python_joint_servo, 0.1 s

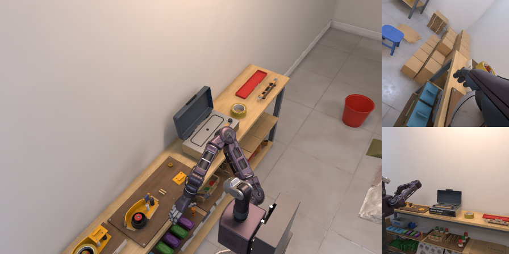R joints 129 28 -101 131 107 -40 24, 300 70 943, 0 -1 -100, 18 98 -1, 81, tips 13 -31 90, 18 110 90, 3 110 91, -11 109 89, -25 102 73. Torso joints 490. Base. Camera -229 707 2390, 41 -56 -72, -82 -57 -3
arm.servo_j([2.253, 0.484, -1.768, 2.291, 1.870, -0.704, 0.423])
arm.gripper.move(0.081)
arm.move_thumb(0.013, -0.031, 0.090)
arm.move_index(0.018, 0.110, 0.090)
arm.move_middle(0.003, 0.110, 0.091)
arm.move_ring(-0.011, 0.109, 0.089)
arm.move_little(-0.025, 0.102, 0.073)
torso.move(0.490)
base.move(0.000, 0.000, 0.000)

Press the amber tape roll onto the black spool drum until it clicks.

arm.servo_j([2.252, 0.487, -1.768, 2.292, 1.871, -0.704, 0.422])
arm.move_middle(0.004, 0.111, 0.091)
arm.move_ring(-0.011, 0.111, 0.087)
arm.move_little(-0.025, 0.105, 0.069)
base.move(0.000, -0.004, 0.000)
